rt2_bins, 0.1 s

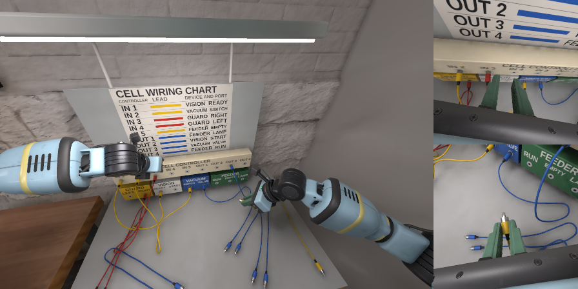R 437 -113 141, 29 51 -81, 88 -48 1, 12. L 506 233 254, 67 0 -75, 1 -100 1, 21. Base. Head 0 34. Camera 96 0 642, 83 0 -56, 0 -100 0

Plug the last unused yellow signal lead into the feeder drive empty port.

0 135 134 124 128 127 103 255 128 128 128 128 128 128 206 128 128 128 128 128
